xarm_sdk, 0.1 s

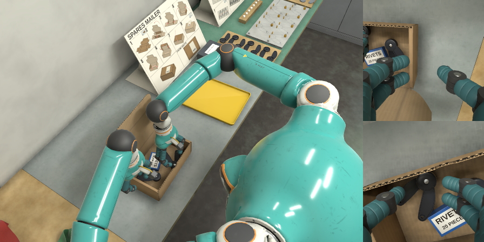R 399 -32 868, -21 -2 -98, 20 98 -6, 45, tips 0 -32 146, 12 30 146, -12 30 147. L 405 152 976, 0 -10 -99, -4 99 -10, 33, tips 0 26 145, 12 -25 147, -12 -25 147. Base. Camera 35 472 1881, 33 -51 -79, -84 -54 -1
right.set_servo_cartesian([399.1, -31.6, 867.8, -176.3, -11.8, 167.6])
right.set_gripper_position(302)
right.move_thumb(0.0, -31.6, 146.0)
right.move_index(11.5, 30.3, 146.5)
right.move_middle(-11.5, 30.3, 146.7)
left.set_servo_cartesian([405.1, 151.5, 975.9, -174.0, 0.0, -177.8])
left.set_gripper_position(224)
left.move_thumb(0.0, 25.5, 145.2)
left.move_index(11.5, -24.8, 146.8)
left.move_middle(-11.5, -24.8, 146.8)
base.move(0.0, 0.0, 0.0)

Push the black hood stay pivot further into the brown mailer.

right.set_servo_cartesian([397.5, -32.5, 836.0, -176.7, -11.5, 167.8])
right.set_gripper_position(305)
right.move_thumb(0.0, -31.8, 146.0)
right.move_index(11.5, 30.9, 147.2)
right.move_middle(-11.5, 31.0, 146.7)
left.set_servo_cartesian([405.0, 151.3, 976.5, -174.0, 0.0, -177.8])
left.set_gripper_position(222)
left.move_index(11.5, -25.3, 146.8)
left.move_middle(-11.5, -25.1, 146.9)
